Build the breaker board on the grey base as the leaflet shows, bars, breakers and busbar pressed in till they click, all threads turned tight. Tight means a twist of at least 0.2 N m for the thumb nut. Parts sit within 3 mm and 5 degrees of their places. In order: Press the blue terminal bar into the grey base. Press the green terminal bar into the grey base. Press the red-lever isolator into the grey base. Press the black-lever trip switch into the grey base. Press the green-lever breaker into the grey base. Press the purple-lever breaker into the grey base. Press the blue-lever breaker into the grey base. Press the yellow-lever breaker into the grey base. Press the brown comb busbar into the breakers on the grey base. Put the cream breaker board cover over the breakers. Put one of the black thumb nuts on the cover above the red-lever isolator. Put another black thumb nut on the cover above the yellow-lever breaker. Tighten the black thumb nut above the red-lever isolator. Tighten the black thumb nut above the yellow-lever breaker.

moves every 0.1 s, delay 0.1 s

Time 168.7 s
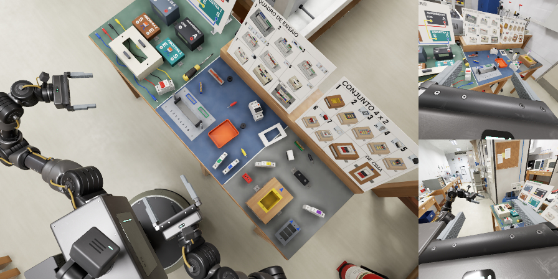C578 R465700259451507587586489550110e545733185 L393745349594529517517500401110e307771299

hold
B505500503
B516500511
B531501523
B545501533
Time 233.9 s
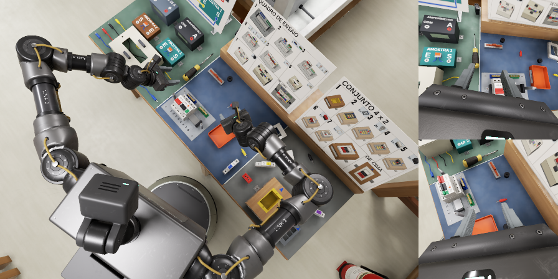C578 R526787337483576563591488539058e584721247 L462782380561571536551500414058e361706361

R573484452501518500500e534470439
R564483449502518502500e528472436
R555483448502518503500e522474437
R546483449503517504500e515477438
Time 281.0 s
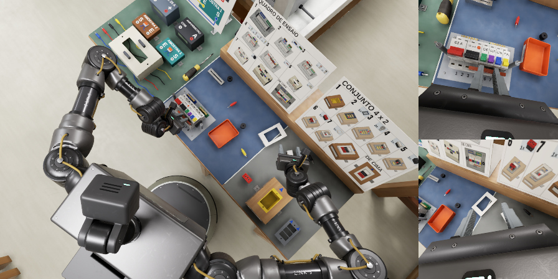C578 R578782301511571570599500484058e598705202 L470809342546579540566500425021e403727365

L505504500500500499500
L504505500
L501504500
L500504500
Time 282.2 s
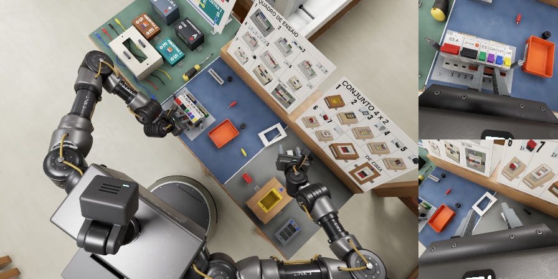C578 R578782301511571570599500484058e598705202 L471814342547578541566500425021e398732364

hold
L500505499
L500501499
L500498499
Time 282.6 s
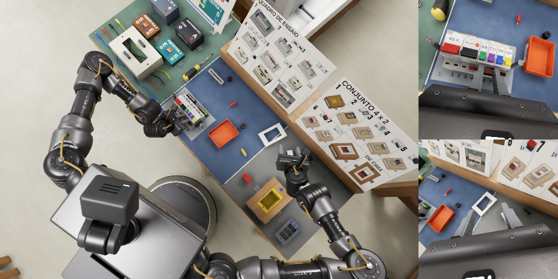C578 R578783301511571570599500484058e598705202 L471814342547578541566500425021e398732364

L500495499
hold
hold
hold
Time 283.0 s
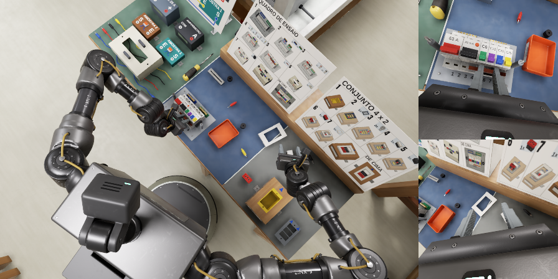C578 R578783302511571570599500484058e598705202 L471814342546579540566500425021e399732364

L500495499501500499513
R500500499
hold
hold
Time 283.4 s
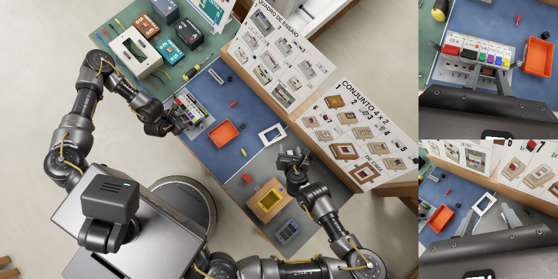C578 R578782301511571570599500484058e598705202 L471812342547579541566500425034e399731364

L499494500
L499481500
L497474504500498500504
L493476512501494500500
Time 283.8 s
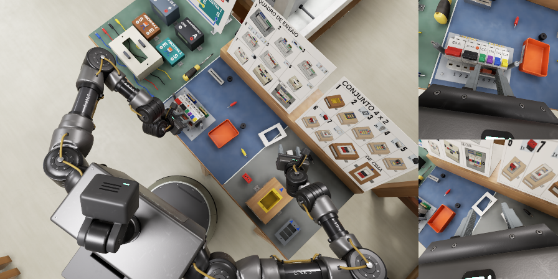C578 R578782301511571570599500484058e598705202 L471807342547579541566499425034e403726365

L484484525502487501513
L474490539502480501500e518473503
L467494550503475500509e514470503
L462495555503472500500e509469502
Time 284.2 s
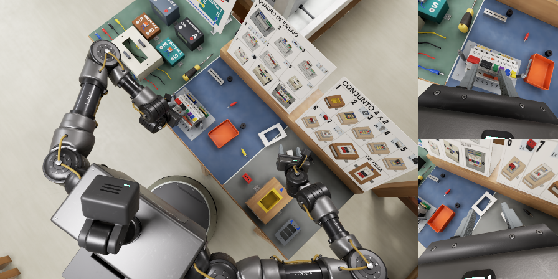C578 R578783301511571570599500484058e598705202 L462801355536577552582501442056e409716366

L462495554503472501509
L462494553503471501500e501478502
L461494552504471501509e498479501
Re500500500 L461494553504472500500e494483501
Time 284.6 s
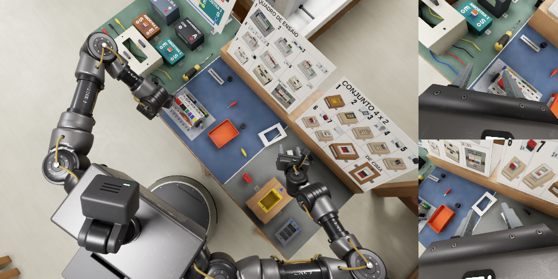C578 R578782301511571570599500484058e598705202 L448799375514575565597502477074e409707367

L461495553504472500509
L461496551503472500500
L462492550503472500509
L462494548503472500500
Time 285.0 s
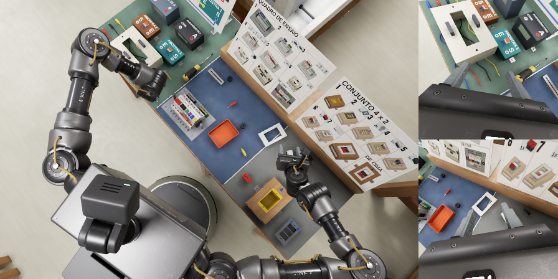C578 R578782301511571570599500484058e598705202 L435798394492573568599502510090e404704368

L462494548503472500509e494498501
L462494548503473500500
L464495546503474500508
L465498543503475500500
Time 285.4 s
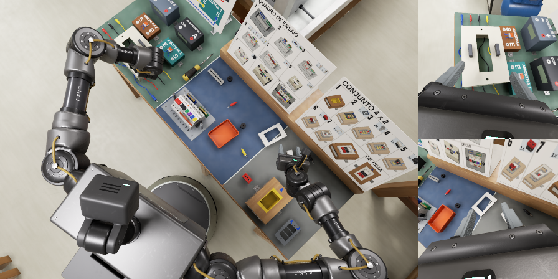C578 R578783301511571570599500484058e598705202 L418795415464570562587501550109e401704368

L472504535502480500500
L481512523502488500500
L491519512501495501500
L495521506
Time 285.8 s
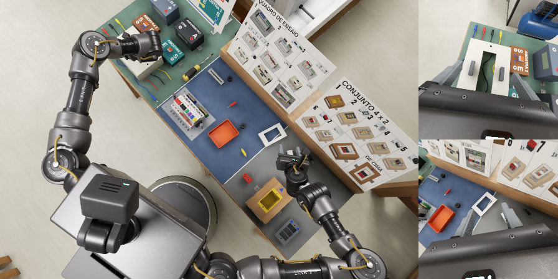C578 R578783301511571570599500484058e598705202 L410799426452569555575500566109e404710368

L498517503
L499510501
hold
hold
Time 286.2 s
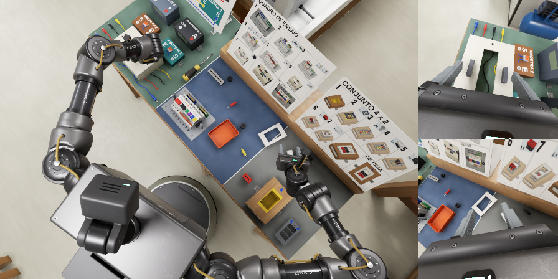C578 R578783301511571570599500484058e598705202 L409804426451568555575500566109e405714367

hold
hold
L501503503
L501507506500501499500
L499512506e499512499
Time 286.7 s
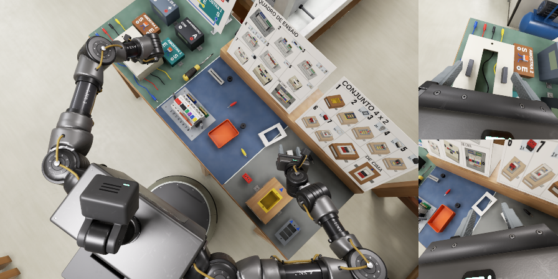C578 R578782301511571570599500484058e598705202 L409804427452568555575500566109e405714367

L497514505e498515499
L496514503e498517498
L497512503
L498508502
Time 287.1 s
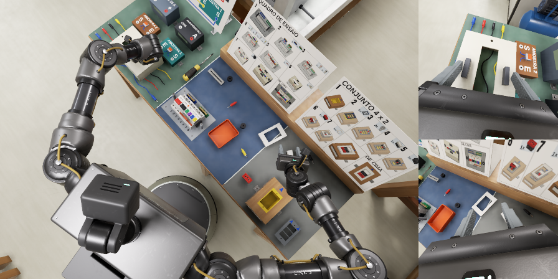C578 R578782301511571570599500484058e598705202 L409810429452569555575500566109e405719366

hold
hold
L500499500500500500483
hold
hold
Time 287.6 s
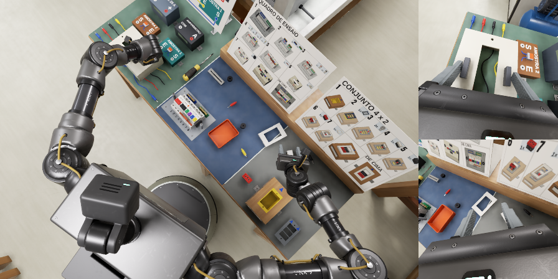C578 R578783301511571570599500484058e598705202 L408811429453569555576500566109e405721366

hold
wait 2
L500486499
L501471499
L502454498
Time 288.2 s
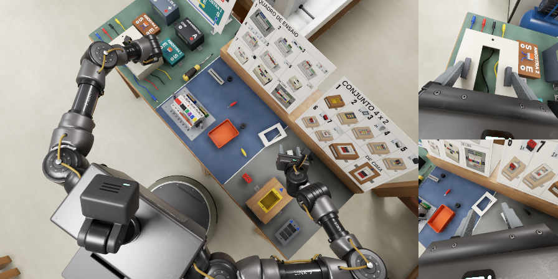C578 R578783301511571570599500484058e598705202 L408808429453569555576500565103e403717367

L505448493
L512451485
L521460476e512467501
L530474467e530468498
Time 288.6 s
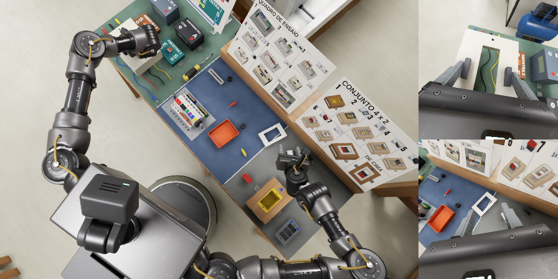C578 R578782301511571570599500484058e598705202 L410792427453569555576499565103e400708368

L536483460e544467494
L539491455e550474491
L538493454e552477487
L538493454e553480484
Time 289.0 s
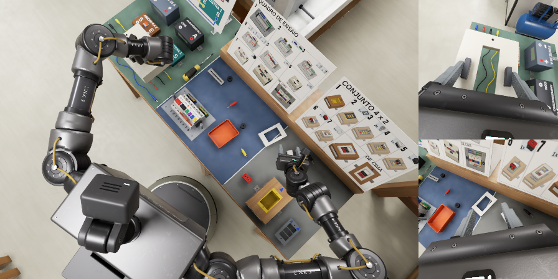C578 R578783301511571570599500484058e598705202 L425784410453569555576499565103e418694365

L537495454e554483480
L538494455e551485478
L539495454e552487474
L540494453e553486469
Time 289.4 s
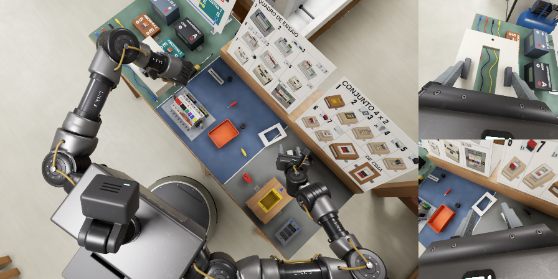C578 R578783301511571570599500484058e598705202 L438782395453569555576499566103e433689359

L539495453e556483461
L539494454e554481456
L539494454e547489458
L539494454e538495463
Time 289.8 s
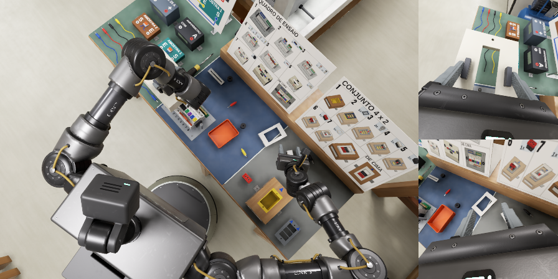C578 R578783301511571570599500484058e598705202 L453780377452569555575500566103e454682345

L538495456e532501467
L534499461e527504471
L528503467e523509475
L518508478e515510484
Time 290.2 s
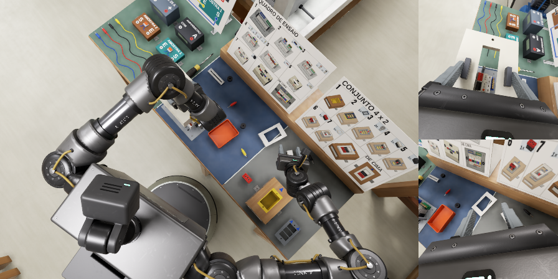C578 R578783301511571570599500484058e598705202 L468778359452569555575500566103e468682331

L509511489e509510491
L502513497
L500514500
L499514500
